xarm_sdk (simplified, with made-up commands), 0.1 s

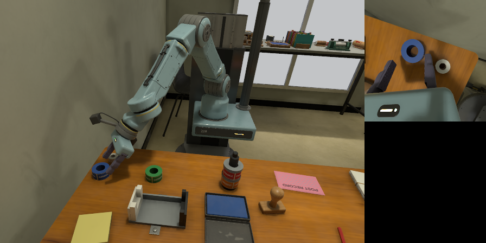R 629 -360 45, 32 -56 -76, -87 -50 1, 64. Camera 1126 -105 465, -87 -5 -49, -9 100 5
arm.set_servo_cartesian([628.8, -360.0, 45.0, 179.6, -40.2, -60.0])
arm.set_gripper_position(754)

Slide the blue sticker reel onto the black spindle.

arm.set_servo_cartesian([636.7, -375.0, 25.0, 179.6, -40.2, -59.9])
